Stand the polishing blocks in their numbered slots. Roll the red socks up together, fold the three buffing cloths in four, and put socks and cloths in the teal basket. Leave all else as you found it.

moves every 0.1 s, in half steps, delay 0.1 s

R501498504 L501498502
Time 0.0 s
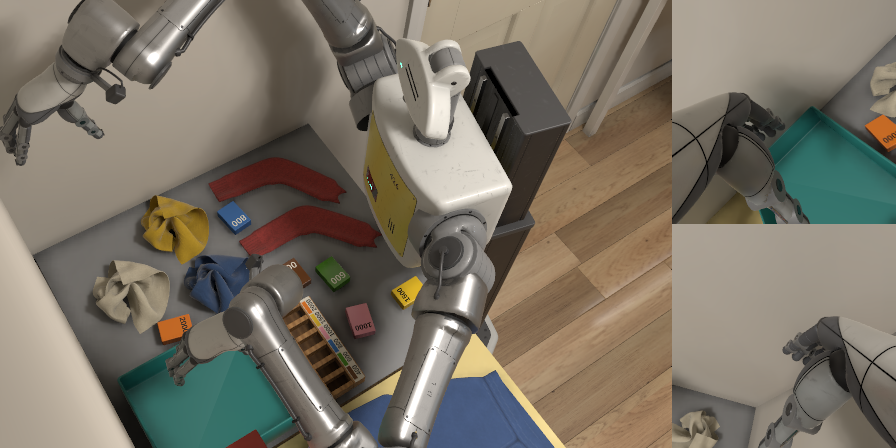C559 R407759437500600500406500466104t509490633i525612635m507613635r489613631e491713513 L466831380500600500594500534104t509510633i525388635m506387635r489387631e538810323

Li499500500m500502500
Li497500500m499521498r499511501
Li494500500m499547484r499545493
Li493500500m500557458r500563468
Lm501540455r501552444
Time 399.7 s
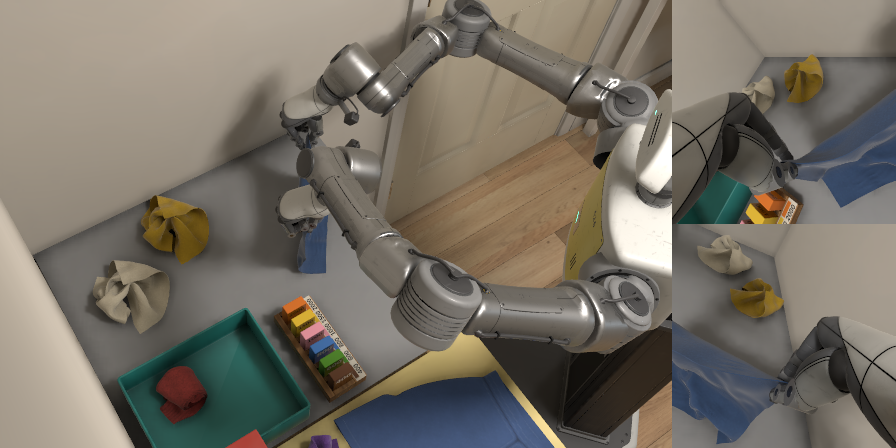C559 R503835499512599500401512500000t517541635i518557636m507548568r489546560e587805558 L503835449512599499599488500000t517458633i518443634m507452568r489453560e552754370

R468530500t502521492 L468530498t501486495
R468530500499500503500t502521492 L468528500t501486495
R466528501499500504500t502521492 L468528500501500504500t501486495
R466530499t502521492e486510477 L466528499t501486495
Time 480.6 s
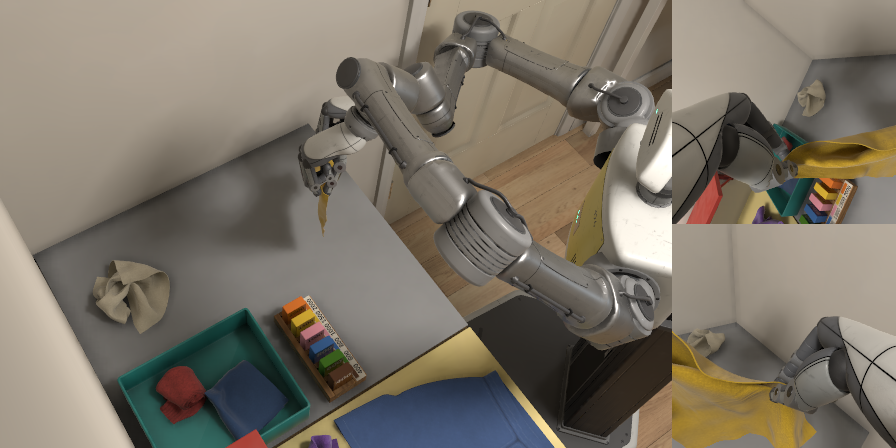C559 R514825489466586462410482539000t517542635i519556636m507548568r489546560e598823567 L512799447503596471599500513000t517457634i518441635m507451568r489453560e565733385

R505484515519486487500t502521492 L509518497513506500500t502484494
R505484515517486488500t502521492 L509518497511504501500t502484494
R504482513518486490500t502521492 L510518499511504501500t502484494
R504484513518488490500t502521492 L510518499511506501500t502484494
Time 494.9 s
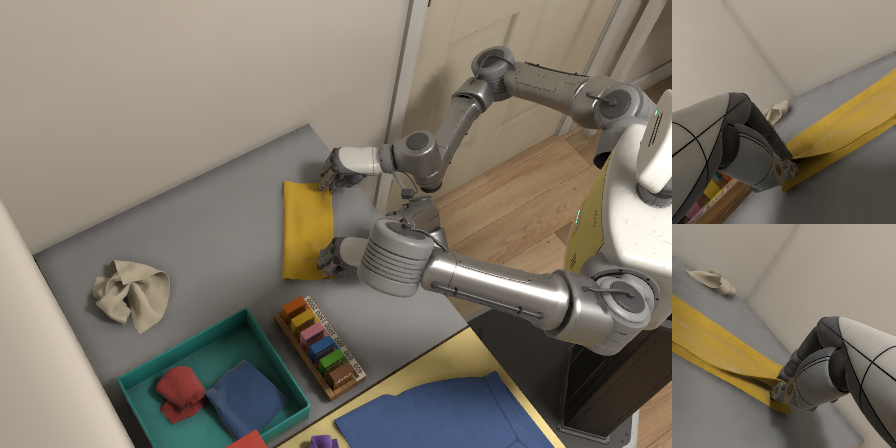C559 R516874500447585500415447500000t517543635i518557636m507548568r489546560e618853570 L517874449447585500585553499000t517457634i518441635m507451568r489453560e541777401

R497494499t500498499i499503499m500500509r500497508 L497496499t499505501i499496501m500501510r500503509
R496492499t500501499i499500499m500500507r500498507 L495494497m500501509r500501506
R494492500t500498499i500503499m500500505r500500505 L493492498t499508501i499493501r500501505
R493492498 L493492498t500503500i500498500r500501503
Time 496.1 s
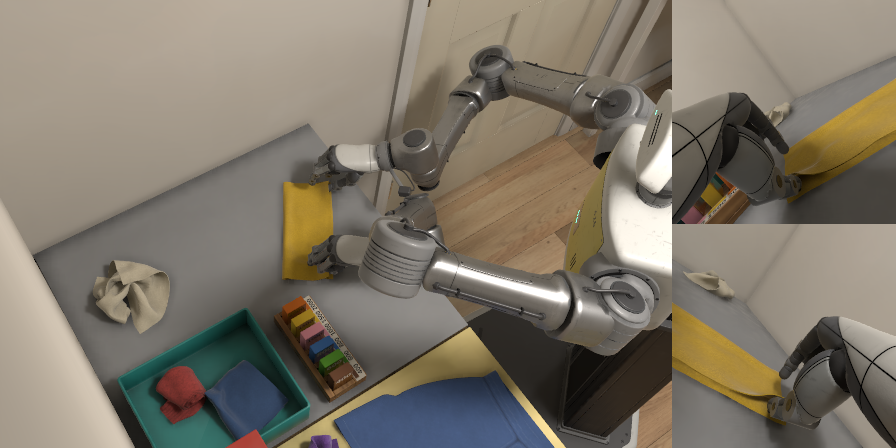C559 R515871500447585500415447500017t515527634i516574635m507547580r489543571e616852570 L515871448447585500585553499019t514474635i517425635m507453580r489457571e542775399

R534498499t500499500 L536500501
R535498499 L538498500
R537492498 L538492500
R537484498 L535484499
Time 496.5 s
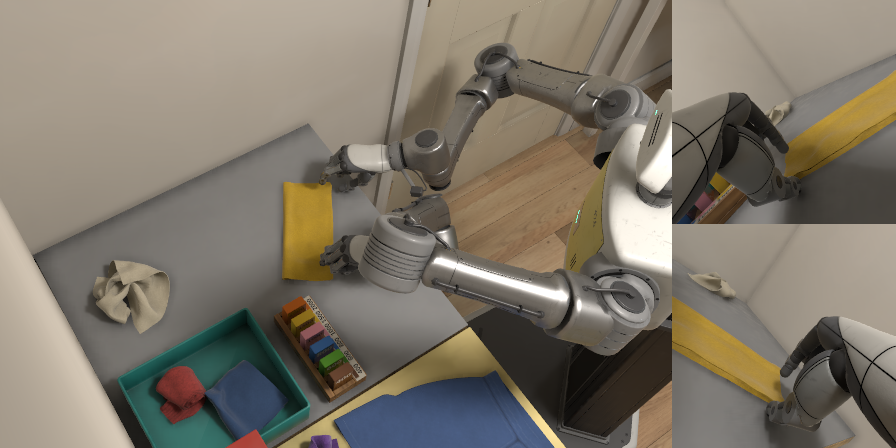C559 R522871500447585500415447500020t514525634i516576635m507547580r489543571e620852572 L522871448447585500585553499020t514475635i517425636m507453580r489457571e542776402

R533472497 L533474497e510480518
R527464497 L527464497e515460520
R520452497 L521452499e524444521
R515452499 L515450499e522446508
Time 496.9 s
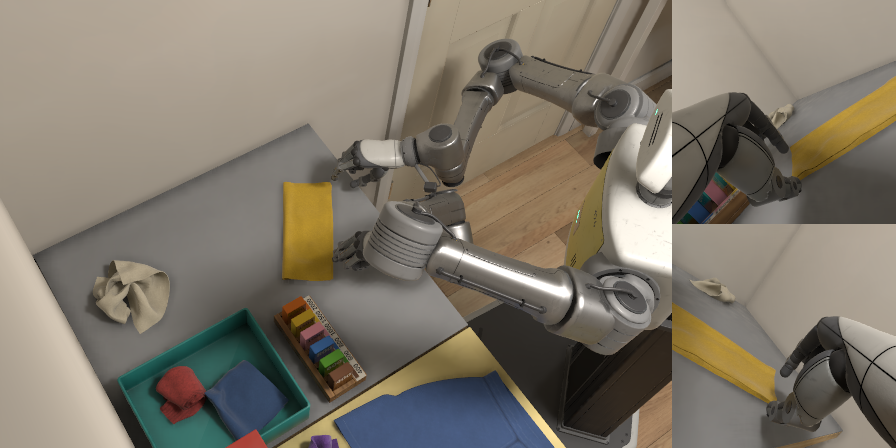C559 R528865500447585500415447500020t514525634i516576635m507547580r489543571e622851574 L528865448447585501585553499020t514475635i517425636m507453580r489457571e544772405

R508468497 L508468499
R503486497
hold
hold
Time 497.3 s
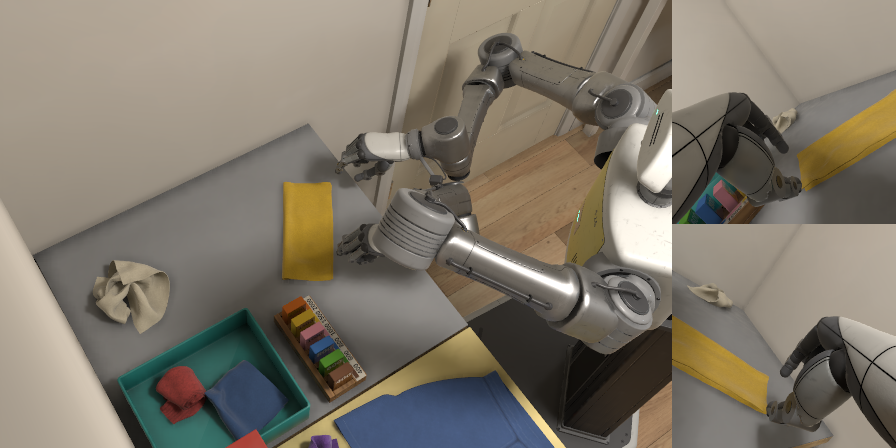C559 R529860499447585500415447500020t514525634i516576635m507547580r489543571e620848575 L530860449447585500585553499020t514475635i517425636m507453580r489457571e547764406

hold
L503498497
Lt500501500i500497501m500500501
Lt498509501i501487502m499499514r500501507
Lt496522502i503476502m498488536r499500527
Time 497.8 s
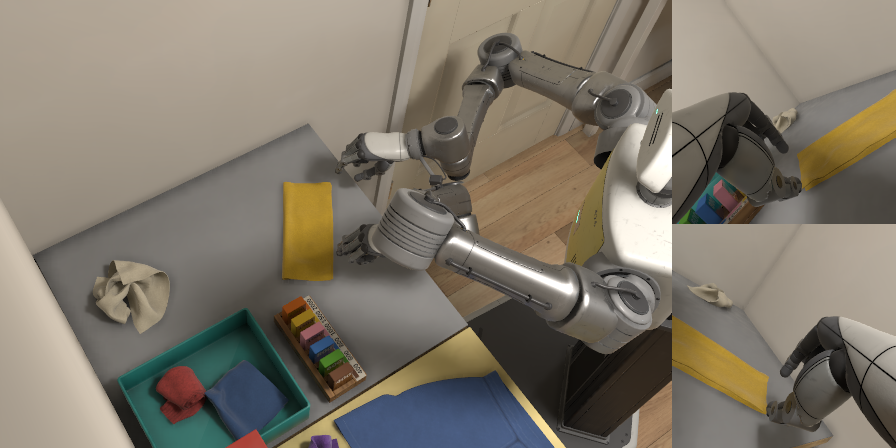C559 R529860499447585500415447500020t514525634i516576635m507547580r489543571e620847575 L530860448447585500585553499020t514475635i517424636m507453580r489457571e547764406

Lt495530499i504474499m497458549r498471553
Lt496525497i507478497m500443537r498441551
Li505487497m502452516r500433528
Lm502474502r501464505
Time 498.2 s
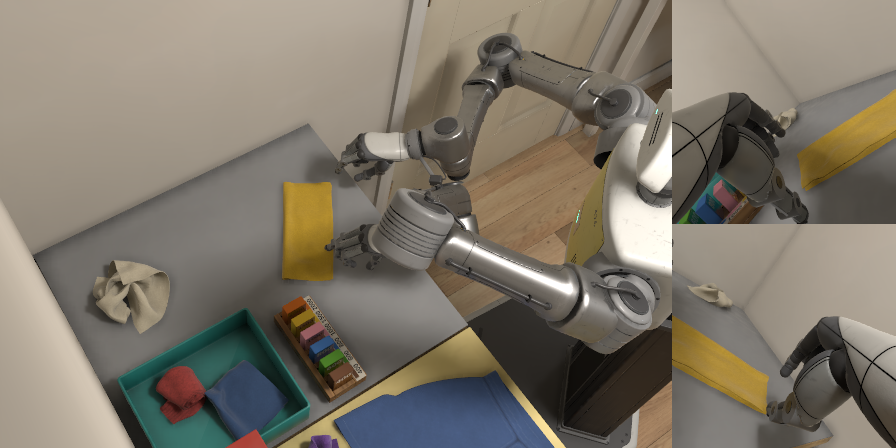C559 R529860499447585500415447500020t514525634i516576635m507547580r489543571e620847575 L530860448447585500585553499084t510504635i522394636m504415633r487430627e547764406

Lm501489500r501483498
hold
Rt500499500i500501500 Lt500498500i500501500m500501500r500498499
R503498501t499496500i500504500 L499496503502494499500t501494501i500506501m500504500r500504500
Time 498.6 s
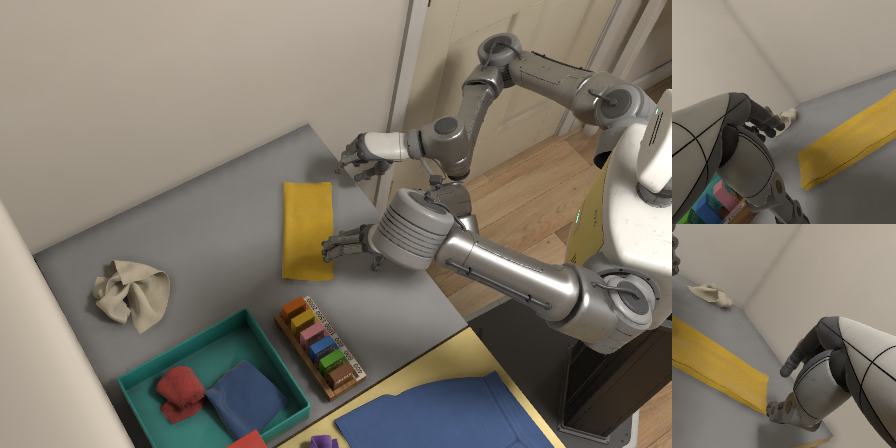C559 R529860499447585500415447500020t514525634i516576635m507547580r489543571e620848575 L530860448447585500585553499104t509510633i524388635m506388636r488388632e547764406

R506496504501500497500 L494492506503488495500t501493501i500507501m500505500
R507492508501498497500 L487488513504480492500m500505500r500505500
R510490511501498496500 L484482516505474490500i500501500m500501500
R511490513501498496500 L481480519506468487500t500492501i500504501m500502500
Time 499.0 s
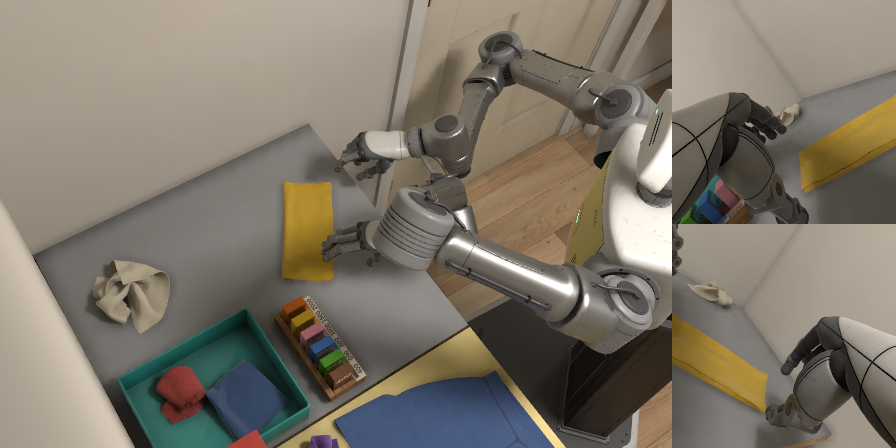C559 R530860501448585500415448500026t514522634i516580635m507547580r489543571e621846576 L528859450450586497586550507093t510503634i524395636m506393635r488393632e547764406

R513490513501498496500 L481480519506468485500t500501500i501500500m500501500
R511490513501496496500 L481482519506468485500t500495500i500503500m500503500
R511490513500496494500e511472520 L481480519506468485500t500504499i500498499m500501500
R511490513500498494500e508470518 L481480519506468485500t500497500i500501500m500501500
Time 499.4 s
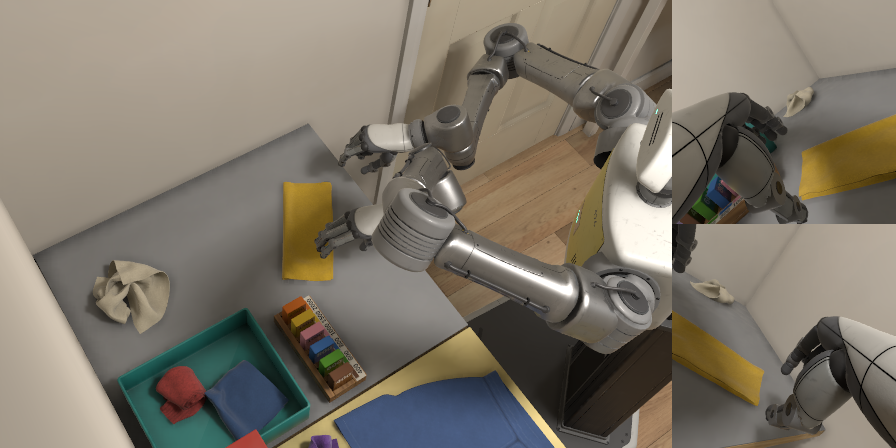C559 R532858504451587499413451498026t514521634i516580635m507547580r489543571e624843580 L525856454460591490586541529088t510500635i525397636m506395635r488395631e547764406

R513490513501498496500 L480480517506468487500t499504499i500498500m500499500
R513490513501496496500 L479484518506468487500
R513490513500496494500 L479486518506468487500
R511490513500498494500 L479488518508468487500t500501500e499510517
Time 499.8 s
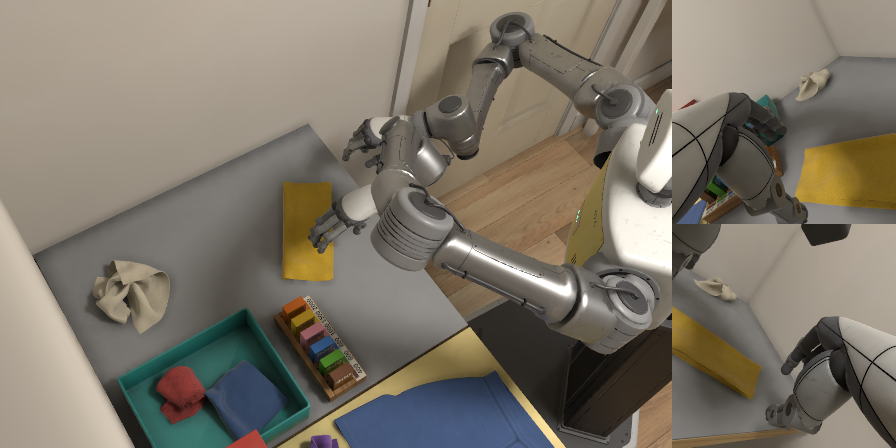C559 R534857507454589498411454496026t514521634i516580635m507547580r489543571e626837583 L521852458472595486581531550090t510501634i525396636m506395635r488395631e546765407

R510490511501498496500 L480490515506468487500t500499500i500499500e505502526
R511490513501498496500t499497500i500504500 L480494517507468489500t501495500i500503500m500504500r500504500e506504530
R513490513501498496500t499495500i500506500 L481496519508468493500t501495500m500505500r500505500
R513492515501500496500t499495500 L480500517509468495500t501495500i500504500m500505500r500505500e499522528
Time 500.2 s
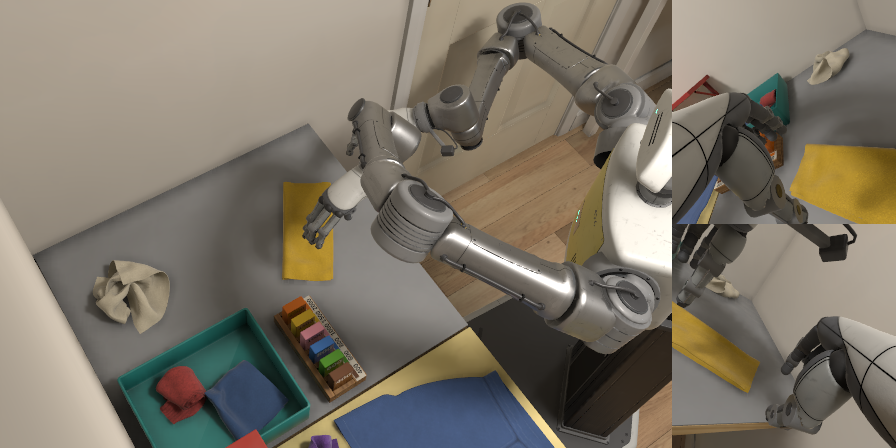C559 R537855510457590497410457495027t514521634i516581635m507547580r489543571e629833586 L517851462484598485569522569089t510501634i525396636m506396635r488396631e547766412

R513492513501500496500 L480502515509466495500i500503500m500504500r500504500e503518533
R513492513501500496500 L479506518511466496500i500503500e503520535
R513490513501500496500 L479508520512466498500t500497500i500499500m500501500
R513490513501500496500 L481512519509466497500t500492500i500502500m500502500
